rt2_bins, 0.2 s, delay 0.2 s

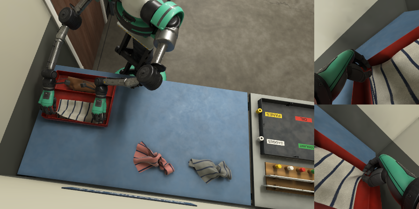R 698 -37 872, 26 18 -95, 78 54 32, 6, tips 16 36 124, 21 57 125, 4 56 125, -13 56 122, -27 58 109. L 554 178 872, 27 17 -95, -77 -54 -32, 8, tips 16 -35 125, 21 -58 125, 4 -57 125, -13 -57 122, -28 -59 109. Base. Camera 655 624 2083, -31 -19 -93, -66 75 7

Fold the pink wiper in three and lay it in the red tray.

0 131 128 133 128 128 128 197 127 126 128 128 130 128 128 130 128 128 130 128 128 130 128 130 131 133 128 128 128 196 129 130 128 128 126 128 128 126 128 128 126 128 128 126 128 128 128 128
